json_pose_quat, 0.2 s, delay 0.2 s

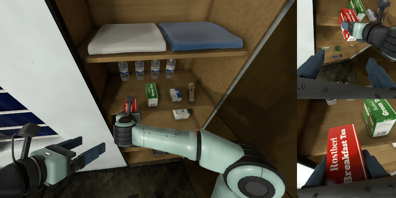R 382 45 385, 78 0 -62, 0 -100 0, 69. L 200 166 476, 63 -46 -63, -41 -88 24, 94. Camera 36 -8 835, 69 -7 -72, -10 -99 0
{"right": {"position": [0.382, 0.045, 0.385], "rotation": [0.001, 0.900, 0.003, 0.435], "gripper": 0.069}, "left": {"position": [0.200, 0.166, 0.476], "rotation": [0.198, 0.890, -0.142, 0.385], "gripper": 0.094}}

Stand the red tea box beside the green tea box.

{"right": {"position": [0.498, 0.071, 0.386], "rotation": [-0.001, 0.887, 0.000, 0.462], "gripper": 0.066}}
